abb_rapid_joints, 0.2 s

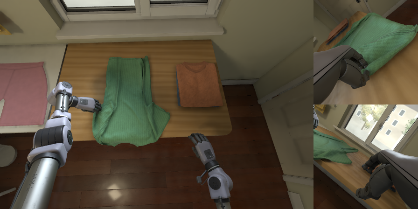R joints -45 4 125 55 -19 -52, 286 -199 74, 49 21 -85, 83 20 52, 55, tips 15 12 125, 24 82 126, 5 82 125, -14 82 122, -35 82 110. L joints 43 20 26 50 -87 -116, 505 385 14, 0 0 -100, 0 100 0, 1, tips 17 -47 117, 22 -61 123, 5 -66 123, -13 -68 122, -33 -69 109. Torso joints 599. Base. Camera 216 -2 847, 36 -1 -93, -4 -100 0
T_ROB_R: MoveAbsJ [-45.2,3.8,124.8,54.9,-18.6,-52.0], vmax, fine, tool0;
T_ROB_R: g_MoveTo 54.9;
T_ROB_R: Set_thumb [14.9,11.9,124.8];
T_ROB_R: Set_index [23.7,81.9,125.5];
T_ROB_R: Set_middle [5.0,81.7,125.3];
T_ROB_R: Set_ring [-13.9,81.7,121.9];
T_ROB_R: Set_little [-35.5,82.3,109.5];
T_ROB_L: MoveAbsJ [43.2,20.5,25.9,50.3,-86.5,-116.2], vmax, fine, tool0;
T_ROB_L: g_MoveTo 1.0;
T_ROB_L: Set_thumb [16.8,-47.2,116.9];
T_ROB_L: Set_index [21.7,-60.5,122.5];
T_ROB_L: Set_middle [5.0,-65.9,122.9];
T_ROB_L: Set_ring [-12.7,-68.2,121.7];
T_ROB_L: Set_little [-32.6,-68.9,109.4];
Set_torso [599.5];
Set_base [0.0,0.0,0.0];

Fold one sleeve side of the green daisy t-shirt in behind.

T_ROB_R: MoveAbsJ [-45.2,3.9,124.8,54.9,-18.5,-51.9], vmax, fine, tool0;
T_ROB_R: g_MoveTo 54.7;
T_ROB_R: Set_thumb [15.0,12.1,124.8];
T_ROB_R: Set_index [23.7,81.3,125.5];
T_ROB_R: Set_middle [5.0,81.2,125.3];
T_ROB_R: Set_ring [-14.0,81.7,121.9];
T_ROB_R: Set_little [-35.3,82.4,109.5];
T_ROB_L: MoveAbsJ [43.0,20.4,26.1,50.2,-86.3,-116.1], vmax, fine, tool0;
T_ROB_L: g_MoveTo 0.0;
T_ROB_L: Set_thumb [17.8,-56.2,113.9];
T_ROB_L: Set_index [21.1,-52.0,120.5];
T_ROB_L: Set_middle [5.0,-59.9,121.9];
T_ROB_L: Set_ring [-12.7,-63.2,121.7];
T_ROB_L: Set_little [-31.6,-63.9,109.4];
Set_base [0.0,0.2,0.0];
